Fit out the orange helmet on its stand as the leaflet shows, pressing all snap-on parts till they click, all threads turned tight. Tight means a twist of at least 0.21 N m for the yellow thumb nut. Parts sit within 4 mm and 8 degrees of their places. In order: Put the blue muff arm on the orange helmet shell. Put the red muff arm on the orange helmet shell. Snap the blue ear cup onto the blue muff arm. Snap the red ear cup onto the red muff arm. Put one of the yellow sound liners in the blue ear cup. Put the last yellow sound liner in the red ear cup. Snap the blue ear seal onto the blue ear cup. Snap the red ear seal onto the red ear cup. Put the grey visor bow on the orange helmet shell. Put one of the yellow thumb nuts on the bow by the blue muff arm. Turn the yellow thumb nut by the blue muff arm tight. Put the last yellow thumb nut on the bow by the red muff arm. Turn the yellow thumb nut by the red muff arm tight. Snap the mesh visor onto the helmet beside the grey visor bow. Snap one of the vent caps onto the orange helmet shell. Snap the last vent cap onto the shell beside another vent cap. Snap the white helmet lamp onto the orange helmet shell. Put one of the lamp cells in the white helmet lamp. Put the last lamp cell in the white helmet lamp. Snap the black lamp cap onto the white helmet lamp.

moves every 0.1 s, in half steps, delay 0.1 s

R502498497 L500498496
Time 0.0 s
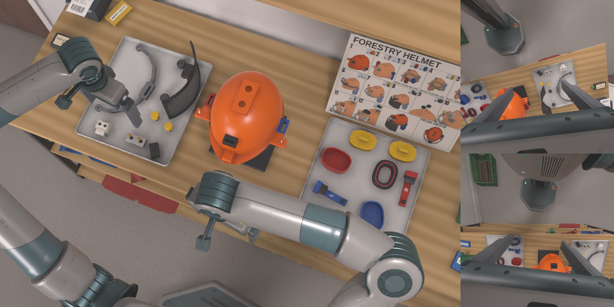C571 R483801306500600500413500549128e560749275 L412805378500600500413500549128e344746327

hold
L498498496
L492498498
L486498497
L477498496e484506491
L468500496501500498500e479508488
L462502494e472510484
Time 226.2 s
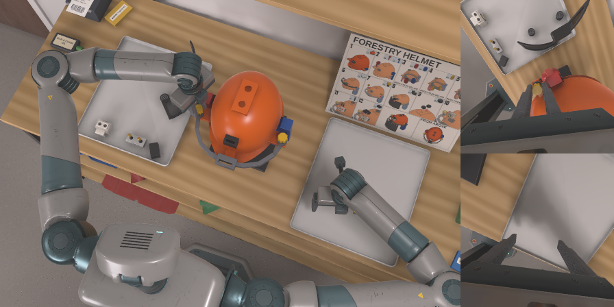C571 R557898336500600500600500494111e608827268 L456868404500600500581500559026e371803403

L497500498499658502500e503512502
L497500498499658502500
L497500498499658502500
L497500498499652502510
L497500498499612502500
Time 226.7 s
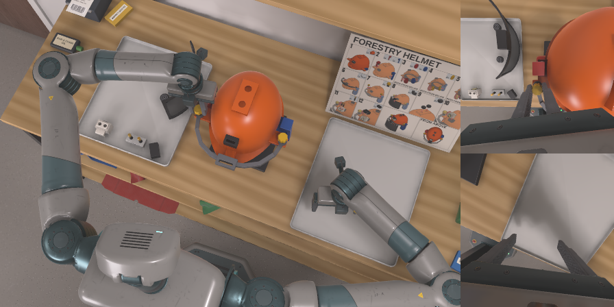C571 R557898336500600500600500494111e608827268 L457868404501600500591500459026e371806403

L498498499499566502500
L498498499
L497498498500502500500
L497498498500456500500e498490499
L497498498500408500500
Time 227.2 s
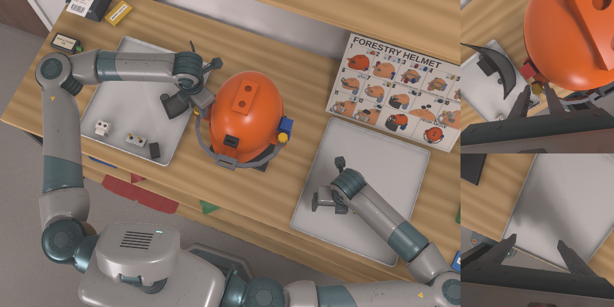C571 R557898336500600500600500494111e608827268 L457868404500600500570500428036e372807403

L498498499502370501500
L498498499502352501500
L498498499502344501500e503488499
L498498499503342499500
L496498500503342499500
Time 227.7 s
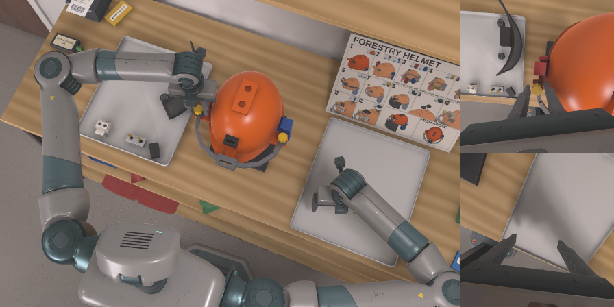C571 R557898336500600500600500494111e608827268 L457868404499600500600501507036e372804403

L497498498501342498500e497486498
L497498498500342500500
L498498499500340500500
L498498499500340500500e505486498
L498498499500342500500
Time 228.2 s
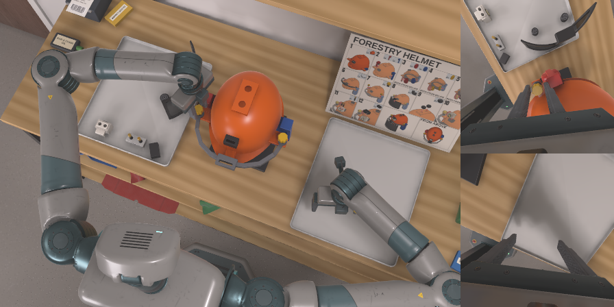C571 R557898336500600500600500494111e608827268 L456868404500600500542500591036e372801402

L497498498500342500500
L497498498500342500500e504482498
L497498498500358500500
L498498499500402500500
hold
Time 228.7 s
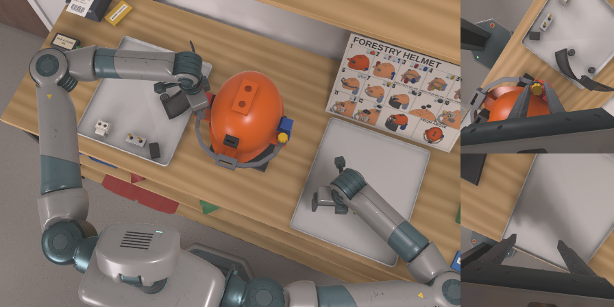C571 R557898336500600500600500494111e608827268 L456868404500600500445500583036e371798402

hold
hold
hold
hold
L497498498500500500485
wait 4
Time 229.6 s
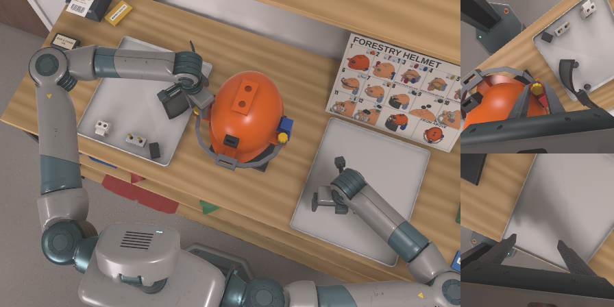C571 R557898336500600500600500494111e608827268 L456868404500600499433500574036e372798402

hold
L497500498500500500492
hold
L497500498500518500500
L497500498500560500500
L497500498500606500500
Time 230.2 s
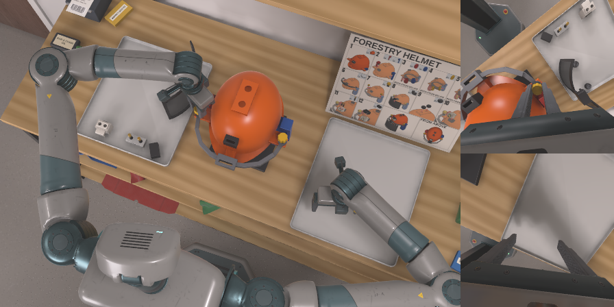C571 R557898336500600500600500494111e608827268 L457868404500600499440500580026e371798402

L497500498500636500500e501514503
L497500498500650500500
L497500498500656500500
L497500498498658499500
L497500498498658499500e499514502
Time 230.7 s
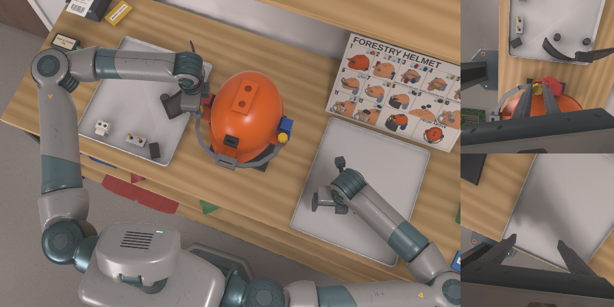C571 R557898336500600500600500494111e608827268 L457868404499600500531500595026e372801402

L497500498498658499500
L497500498498660499500
L497500498498660499500
L497500498497660501500e503514502
L497500498497658501500
